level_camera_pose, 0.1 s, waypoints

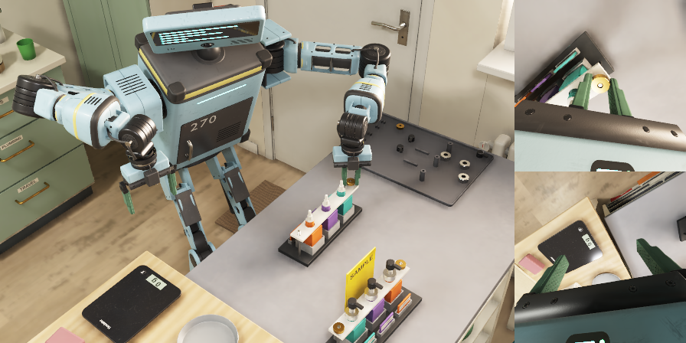R -333 1037 1185, 0 100 0, 83 0 55, 110. L 217 1242 1463, 0 100 0, 100 0 0, 26. Base. Camera 1362, -4 63 78, 100 6 0
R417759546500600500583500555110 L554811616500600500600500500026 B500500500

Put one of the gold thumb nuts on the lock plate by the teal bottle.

L554811616500600500599500484000 B500500501
